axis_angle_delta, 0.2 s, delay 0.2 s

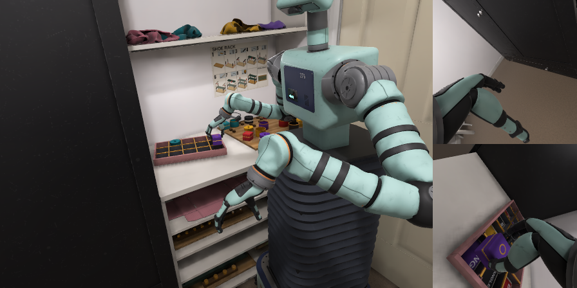R 305 -409 97, 0 -22 -98, 100 -3 0, 41, tips 13 11 104, 18 65 105, 3 64 105. L 417 310 162, 0 0 -100, -100 0 0, 81, tips 13 10 103, 18 -89 104, 3 -90 105. Base. Camera 554 799 590, -18 -90 -40, -97 24 -9

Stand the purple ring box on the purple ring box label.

right position: -0.1 0.0 -3.1; rotation: -0.19 0.07 0.98 2.6; gripper: 2.6; thumb: 0.1 1.9 -0.3; index: 0.0 -1.2 -0.2; middle: 0.0 -0.8 -0.2
left position: 0.0 0.0 0.0; rotation: 0.95 -0.32 0.00 0.1
base: 0.0 0.0 0.0
